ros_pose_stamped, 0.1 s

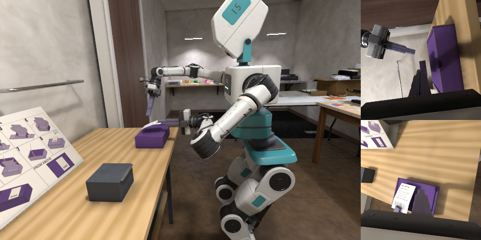R 589 -71 944, 20 37 -91, 5 -93 -37, 0. L 500 18 919, 98 -19 -5, -5 0 -100, 0. Base. Camera 302 1004 1206, 9 -96 -27, -100 -8 -4
right_pose: {position: {x: 0.5888, y: -0.0712, z: 0.9441}, orientation: {x: -0.976, y: -0.005, z: -0.105, w: 0.189}}
right_gripper: {position: 0.0000}
left_pose: {position: {x: 0.5004, y: 0.0179, z: 0.9187}, orientation: {x: -0.462, y: 0.558, z: -0.534, w: 0.437}}
left_gripper: {position: 0.0001}
base: {forward: 0.0000, left: 0.0000, turn_left: 0.000}

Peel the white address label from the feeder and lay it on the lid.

right_pose: {position: {x: 0.5887, y: -0.0712, z: 0.9434}, orientation: {x: -0.976, y: -0.005, z: -0.105, w: 0.189}}
left_pose: {position: {x: 0.4996, y: -0.0218, z: 0.9117}, orientation: {x: -0.473, y: 0.570, z: -0.525, w: 0.420}}
left_gripper: {position: 0.0000}
base: {forward: 0.0001, left: 0.0000, turn_left: 0.000}
